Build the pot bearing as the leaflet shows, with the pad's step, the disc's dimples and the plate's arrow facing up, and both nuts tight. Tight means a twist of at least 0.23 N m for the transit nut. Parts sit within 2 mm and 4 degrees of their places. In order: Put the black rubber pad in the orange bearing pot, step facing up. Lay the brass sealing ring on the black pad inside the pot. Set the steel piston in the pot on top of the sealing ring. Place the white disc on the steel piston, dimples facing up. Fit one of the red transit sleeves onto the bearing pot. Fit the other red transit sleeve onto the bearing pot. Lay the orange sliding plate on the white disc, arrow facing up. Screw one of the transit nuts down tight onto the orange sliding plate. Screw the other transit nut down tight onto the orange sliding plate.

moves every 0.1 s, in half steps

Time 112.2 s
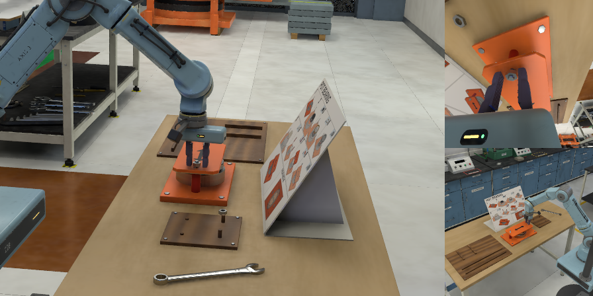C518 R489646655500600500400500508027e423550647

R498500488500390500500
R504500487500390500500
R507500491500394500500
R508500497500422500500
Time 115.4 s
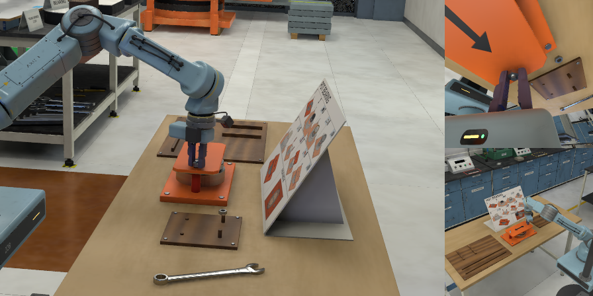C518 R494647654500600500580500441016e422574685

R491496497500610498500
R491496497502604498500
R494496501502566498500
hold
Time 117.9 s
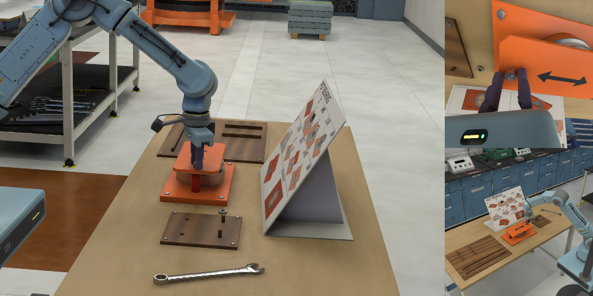C518 R491647658500600500468500595027e422554659

R491500493500392502500e503482457
R490500491500390500500e503484457
R492500489500390500500e503488457
R496500489500392500500e505492459
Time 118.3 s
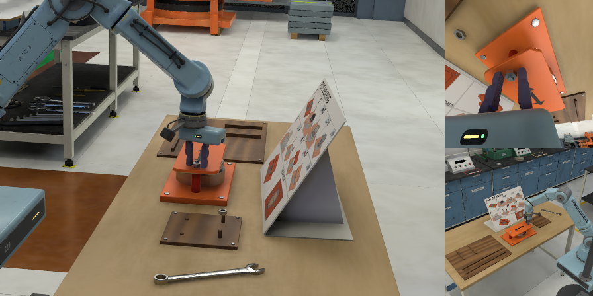C518 R489647656500600500404500529027e422551649

R498500488500388500500
R500500488500390500500
R504500487500388500500
R506500489500396500500
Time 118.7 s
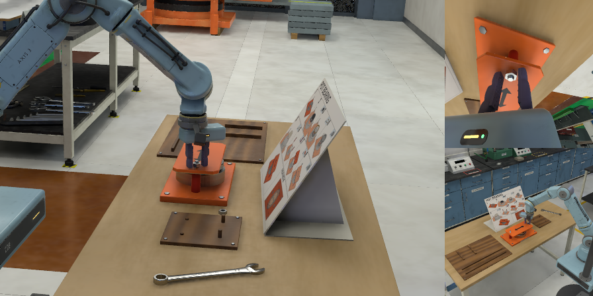C518 R489647654500600500415500448027e424550640

R507500495500422500500
R506500501500456502500
R505500503500480502500
R502500502500494500500
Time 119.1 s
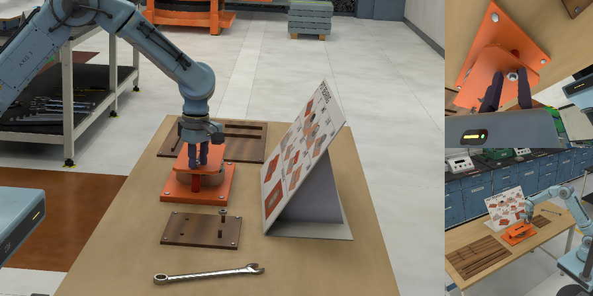C518 R491647654500600500434500425027e426551636

hold
hold
R500500502500506500473
R500500502500520500500
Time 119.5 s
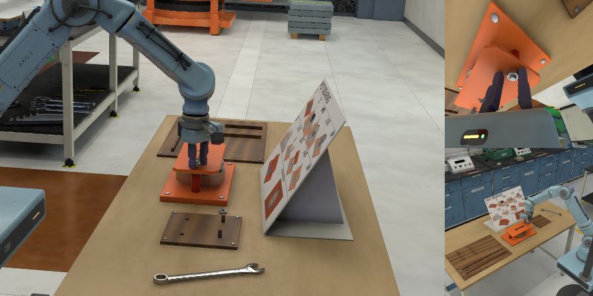C518 R491647653500600500432500427022e426551636

R499500504500556500500e492498526
R497500509500594500500
R497500509500612498500
R499500508500614498500
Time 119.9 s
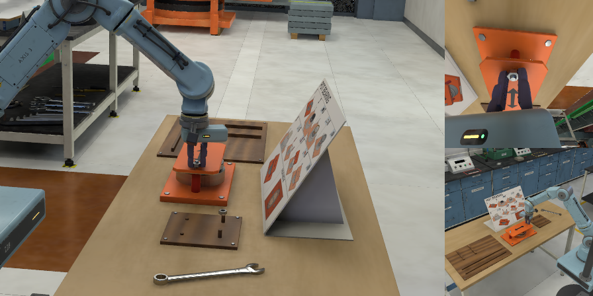C518 R490647655500600500401500488017e424551642

R501500508500612500500
R503500508500612500500e492508546
R505500507500612498500
R505500507500612498500
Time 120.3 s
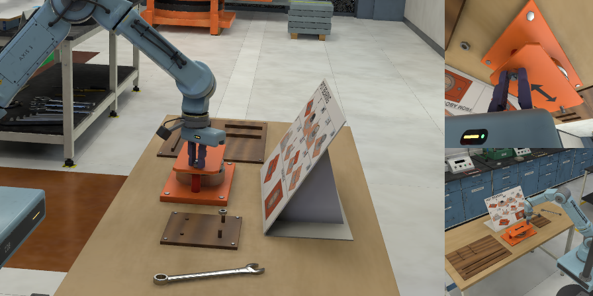C518 R491647657500600500426500568016e423552652

R505498505500614500500
R507498503500612500500
R507498503500612498500e496518547
R506498501500612498500
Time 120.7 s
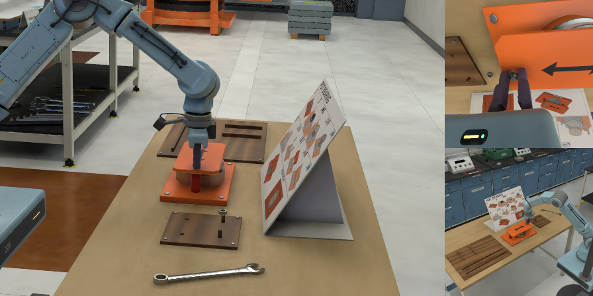C518 R492647657500600500503500600016e422556661

R506498499500612498500
R506498497500614500500
R505498495500614500500e498530547
R503498495500614498500
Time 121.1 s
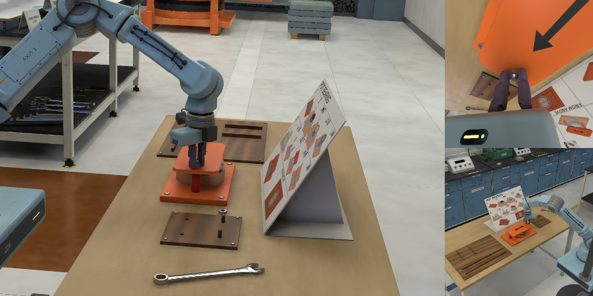C518 R494647656500600500578500562016e422561670

R501498494500614498500
R501496494502614498500
R499496494502612498500e500538545
R497496494502612498500
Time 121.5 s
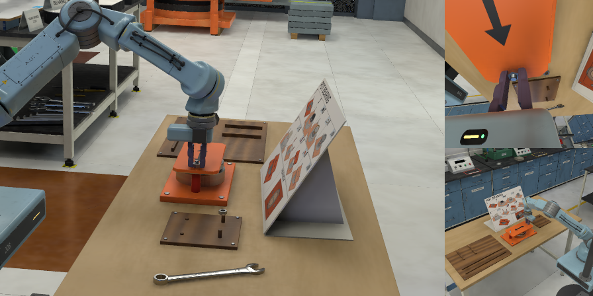C518 R494647655500600500598500481016e422569680

R495496495502614498500
R493496495502614498500
R491496497500612498500e499550543
R491496497500604498500e501552540
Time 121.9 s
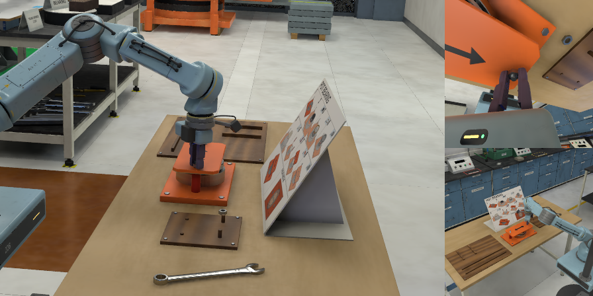C518 R493647653499600500549500413016e422579689

R494496501502562498500
R496496503500522498500
hold
hold
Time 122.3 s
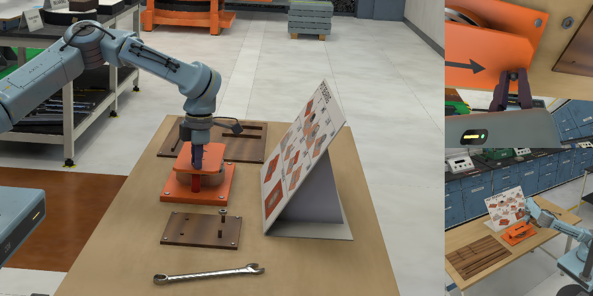C518 R493647653500600500531500405016e422584692

R498496500500494500511
R500496498500482500500
R504498499500446502500
R509500503500408502500
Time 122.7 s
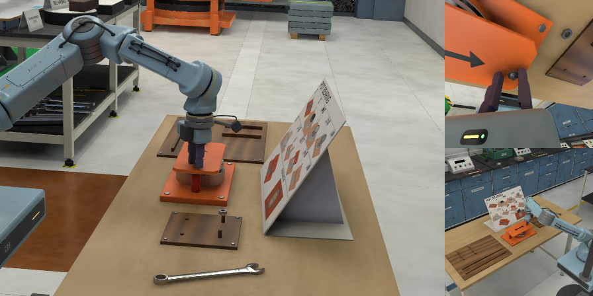C518 R494647653500600500556500417027e422581690

R509500505500390502500
R507500507500388502500
R506500509498390502500
R504500511498388502500e500464464
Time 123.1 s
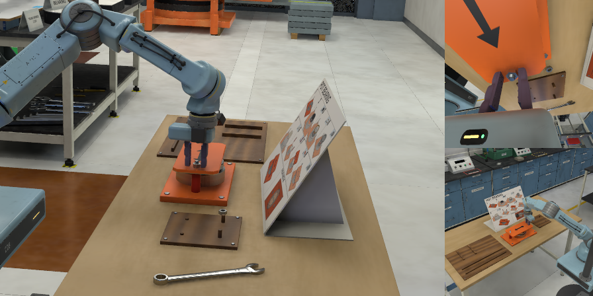C518 R495647654500600500597500477027e422570681

R500500512500388502500e500468464
R498502511500388502500
R493500509500392500500
R493500509498392500500
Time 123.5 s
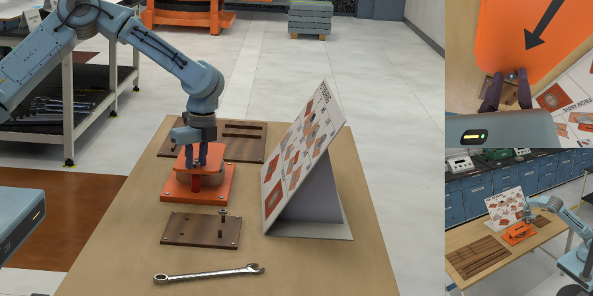C518 R494647657500600500575500567027e422562672

R491500508498392502500
R491500506498390502500e498474462
R488498502500390500500e498476464
R488500500500388500500
